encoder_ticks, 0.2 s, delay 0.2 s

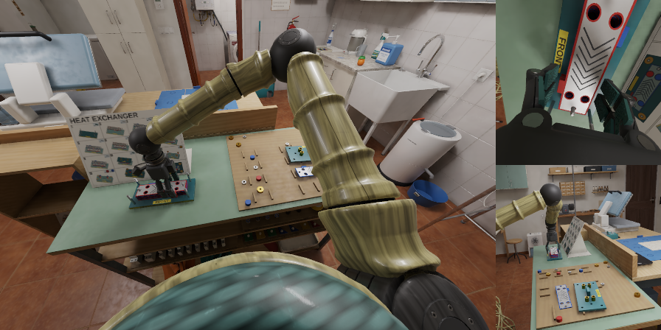R joints 114 11 62 107 -71 -63 6, 620 136 51, 0 0 -100, 98 -19 0, 74. Torso joints 606. Base. Head -19 46. Camera 127 -27 596, 66 -23 -71, -33 -94 0
3345,2178,2759,3261,1236,1327,2113,74,606,0,0,2048,1828,2567

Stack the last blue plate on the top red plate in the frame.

3382,2212,2790,3277,1271,1286,2094,74,606,0,0,2048,1829,2567
